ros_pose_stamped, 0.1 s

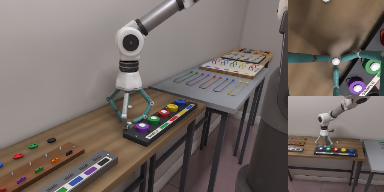R 450 -237 -20, -3 0 -100, -100 3 3, 29, tips 0 -21 167, 18 10 167, -19 11 167. Base. Camera 21 338 374, 51 -78 -35, -82 -56 6
pose: {position: {x: 0.4495, y: -0.2371, z: -0.0198}, orientation: {x: 0.698, y: -0.716, z: -0.012, w: 0.013}}
gripper: {position: 0.0294}
thumb: {thumb_x: 0.0000, thumb_y: -0.0210, thumb_z: 0.1672}
index: {index_x: 0.0179, index_y: 0.0105, index_z: 0.1671}
middle: {middle_x: -0.0186, middle_y: 0.0110, middle_z: 0.1669}
base: {forward: 0.0000, left: 0.0000, turn_left: 0.000}

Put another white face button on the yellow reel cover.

pose: {position: {x: 0.4499, y: -0.2370, z: -0.0203}, orientation: {x: 0.698, y: -0.716, z: -0.012, w: 0.013}}
gripper: {position: 0.0244}
thumb: {thumb_x: 0.0000, thumb_y: -0.0179, thumb_z: 0.1671}
index: {index_x: 0.0149, index_y: 0.0090, index_z: 0.1672}
middle: {middle_x: -0.0156, middle_y: 0.0095, middle_z: 0.1669}
base: {forward: 0.0001, left: 0.0000, turn_left: 0.000}
